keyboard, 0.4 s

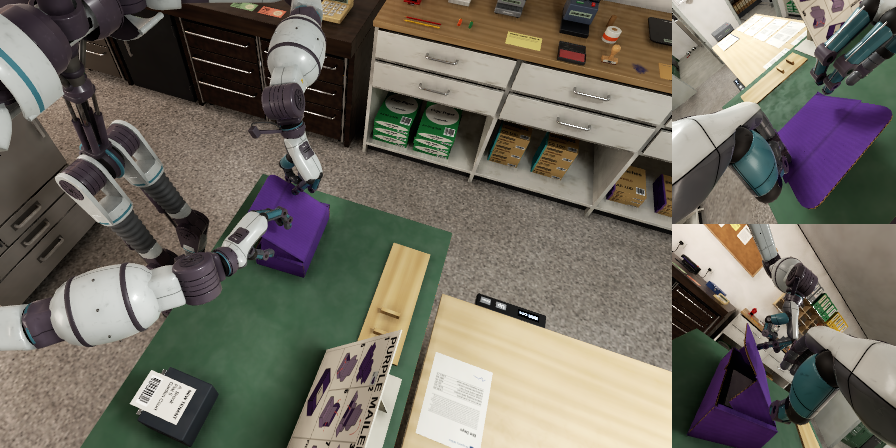R -130 882 602, 46 80 38, 38 -57 73, 59, tips 21 18 153, 30 98 155, 6 98 154. L -88 901 780, -26 96 9, -77 -26 58, 0, tips 29 -54 100, 26 -60 154, 8 -54 93. Base. Camera 1879, 2 81 59, 100 -3 0

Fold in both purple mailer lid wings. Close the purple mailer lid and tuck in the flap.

R> d25 r18 s5 k8 e3 j10 L> r1 s1 i2 e3 l2
